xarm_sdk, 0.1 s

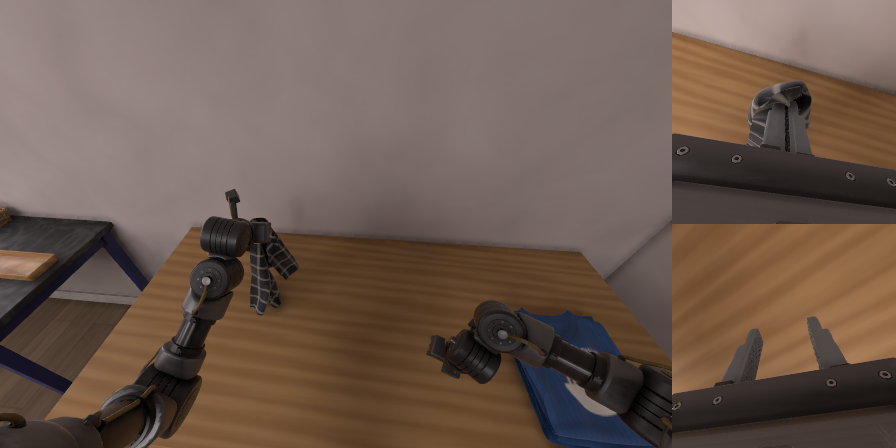R 452 -238 931, 38 -5 -93, -31 -95 -8, 51. L 633 290 1165, 78 11 -62, 11 -99 -4, 2. Base. Head 7 41. Camera 133 10 1648, 75 9 -66, 12 -99 0
right.set_servo_cartesian([452.1, -238.4, 931.1, -175.3, -21.8, -19.6])
right.set_gripper_position(393)
left.set_servo_cartesian([632.5, 290.1, 1165.5, -176.6, -51.9, 3.5])
left.set_gripper_position(14)
base.move(0.0, 0.0, 0.0)
head.move(7.0, 41.3)

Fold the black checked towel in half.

right.set_servo_cartesian([452.2, -238.5, 931.0, -175.3, -21.8, -19.6])
left.set_servo_cartesian([637.0, 267.9, 1198.6, -176.9, -55.9, 1.2])
left.set_gripper_position(1)
base.move(-0.2, 0.0, 0.0)
